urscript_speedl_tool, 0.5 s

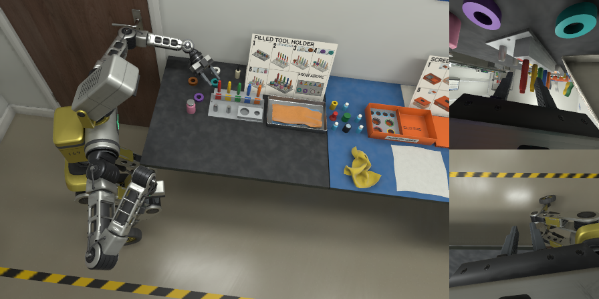R -203 1205 458, 0 100 0, -99 0 -13, 25. L 21 1284 1128, 63 48 -60, 72 -7 69, 45. Base. Camera 1387, 5 87 49, 100 -6 0

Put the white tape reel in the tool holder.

speedl(in_tool([0.000, 0.000, 0.000, 0.00, 0.00, 0.00]), a=5) # right
rq_move(198) # right
speedl(in_tool([0.001, -0.001, -0.053, 0.21, 0.31, 0.60]), a=5) # left
rq_move(150) # left
set_base([0.000, 0.000, 0.000])
